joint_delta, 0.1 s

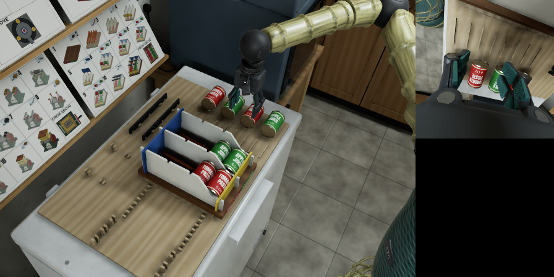R joints 146 77 39 120 -78 -88 -30, 577 -459 988, 0 0 -100, 92 -39 0, 67. Torso joints 576. Camera 600 485 1884, 6 -66 -75, -99 -14 4

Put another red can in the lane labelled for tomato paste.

R521557483504463464471500
